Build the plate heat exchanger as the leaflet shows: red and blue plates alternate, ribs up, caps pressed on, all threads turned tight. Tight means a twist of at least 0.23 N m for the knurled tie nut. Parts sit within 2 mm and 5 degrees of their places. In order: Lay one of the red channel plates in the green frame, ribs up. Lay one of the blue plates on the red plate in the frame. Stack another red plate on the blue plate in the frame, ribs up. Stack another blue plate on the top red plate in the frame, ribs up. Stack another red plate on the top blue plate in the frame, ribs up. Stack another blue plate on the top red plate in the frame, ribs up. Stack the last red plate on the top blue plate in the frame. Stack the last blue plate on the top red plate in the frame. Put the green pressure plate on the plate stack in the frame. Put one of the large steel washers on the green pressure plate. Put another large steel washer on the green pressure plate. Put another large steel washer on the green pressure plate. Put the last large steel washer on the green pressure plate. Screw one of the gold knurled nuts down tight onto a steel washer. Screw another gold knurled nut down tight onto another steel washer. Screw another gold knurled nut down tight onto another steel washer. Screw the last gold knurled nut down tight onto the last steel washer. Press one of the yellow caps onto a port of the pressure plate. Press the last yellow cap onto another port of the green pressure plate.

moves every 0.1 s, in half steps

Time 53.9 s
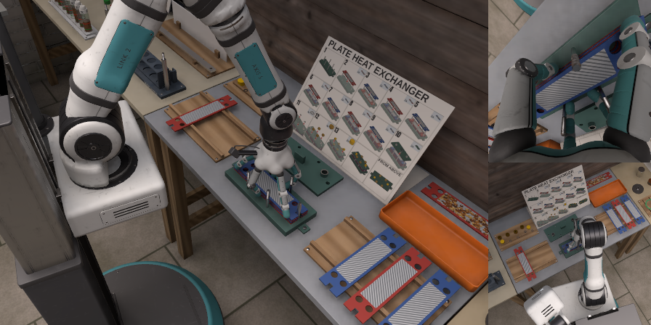C546 R523714435500600500580500560069t500458647i602466638m525533647r476535646l397467638e472565419

Ri498501502l498499498
Rr499499500l497499498
R498498498
R498484498i499501501
R498464498i500501500
R498444500500498500500l499500499
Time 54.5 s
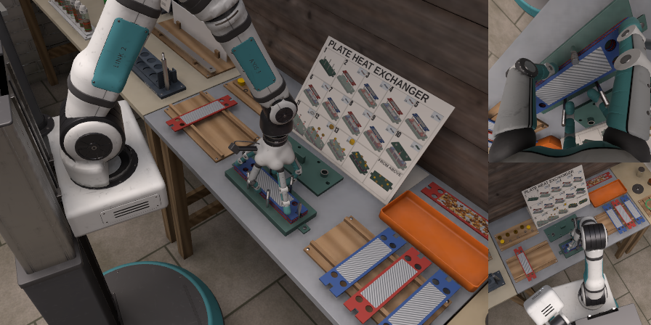C546 R523709435500600500580500560069t500458647i601467639m525533647r475535646l396466637e469563418

R495432505500496500500i500500499r500498500
R485434520500488500500i500499499
R473446538500478500500r501499500
R465466553500470500500r502499500
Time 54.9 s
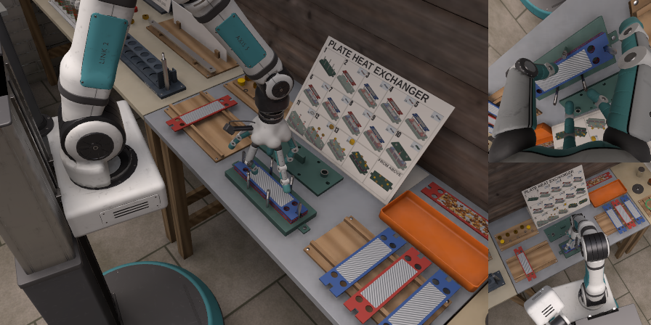C546 R519696442500600500572500570068t500458647i600467638m524533647r475534646l398467639e457557416

R462482558500466500500i506498496r501500500l495498496
R459492560502464500500i507498495l493497494
R459498560502464500500i507498495m500501500l494498495
R459500560500466500500i507498495
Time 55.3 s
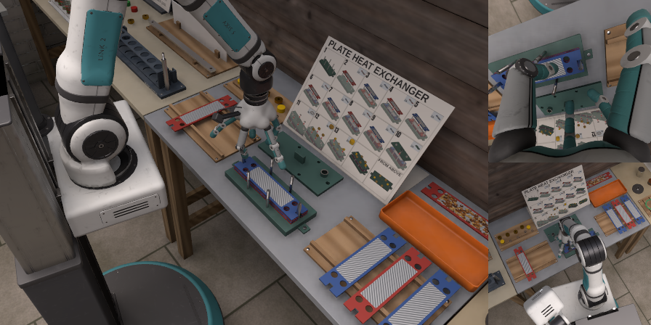C546 R510695455501600500550500586067t500458647i607465634m524533647r476534646l395466636e452556419

R460498558500466502500r499500501l496499497
R460498558502464502500i504499497
R461498560502464500500
R461498560502466500500i501500499l496499497
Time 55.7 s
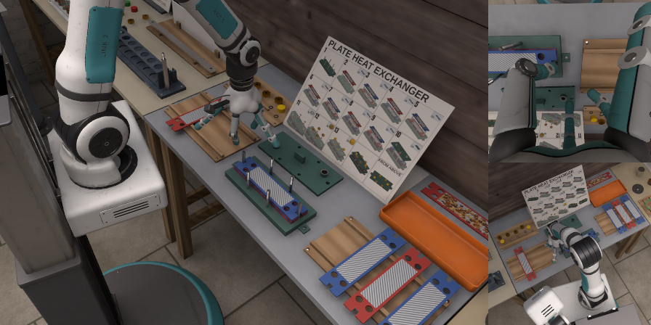C546 R502695469501600499525500597068t500458647i612463630m524534647r475534647l392465634e450557424

R460498558502466500500l496499496
R460498558502464500500l496499496
R460498558502464500500i502500498l496499496
R460500558502466502500
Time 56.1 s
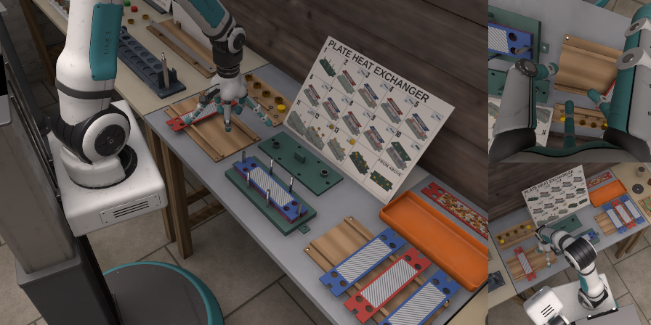C546 R493695483501600500498500600068t500458647i611464631m524534647r475534647l388464630e448557428

R459500560500466502500
R461498560500464500500i503499497
R460498558502464500500
R460498558502466500500
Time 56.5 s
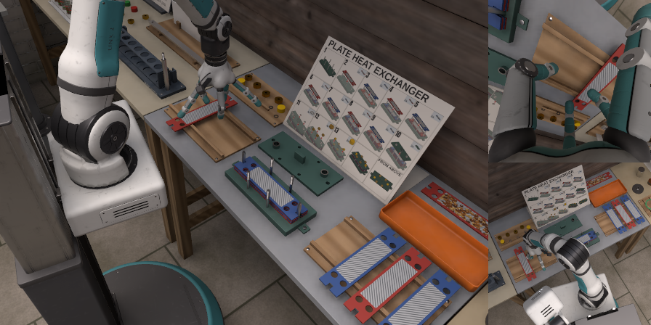C546 R484695497500600500472501596068t500458647i612464630m524534647r475534647l387464629e447559435

R461500560502466500500i502499498
R460506558502466500500
R460514556502466502500
R465532553500468502500
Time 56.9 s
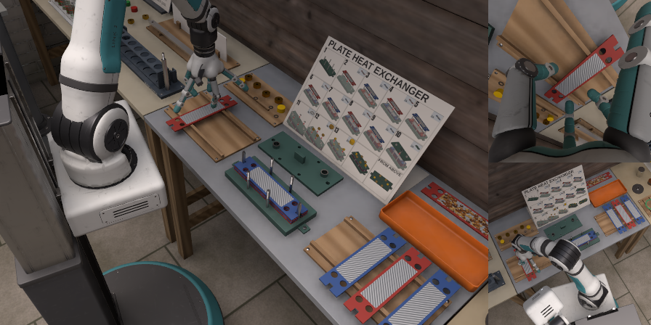C546 R476698510500600500448500585068t500458647i613463629m524534647r475534647l387464629e446562443

R470548544500474500500
R482548525502484500500
R492538509
R498518500
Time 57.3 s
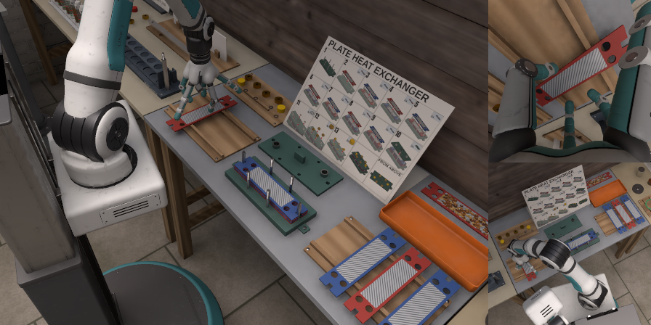C546 R472707515500600500439500579068t500458647i613463629m524534647r475534647l387464629e448568452

R498504498
hold
hold
R496508501
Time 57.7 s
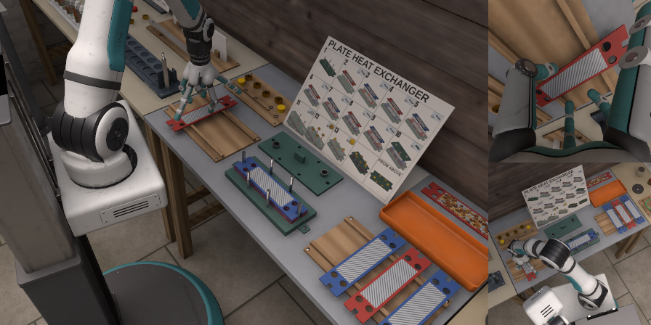C546 R472708515500600500439500580068t500458647i613463629m524534647r475534647l387464629e448568453

R493522505500498500500
R493532507
R495536503
R498530500
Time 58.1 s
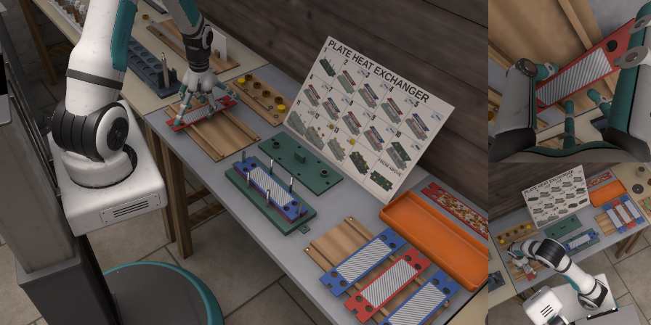C546 R471715517500600500439500579068t500458647i613463629m524534647r475534647l387464629e449572458

R500522498
R498510498
R498502498
hold
Rt500503500m499498500r502498500
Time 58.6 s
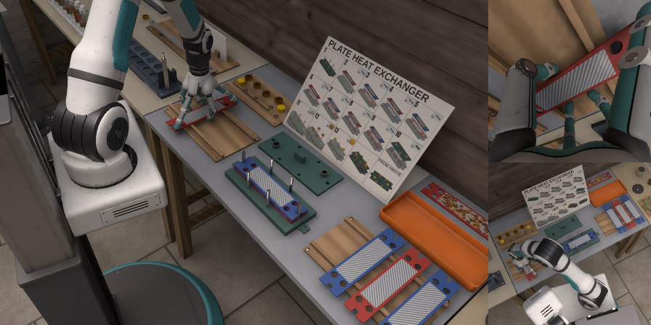C546 R471718517500600500439500579068t500458647i613463629m524534647r475534647l387464629e449573460

Rt500506500m497495500r504495500
Rt500506500
Rm497495500r504495500
Rt500503499i499500500m499499499r501498499
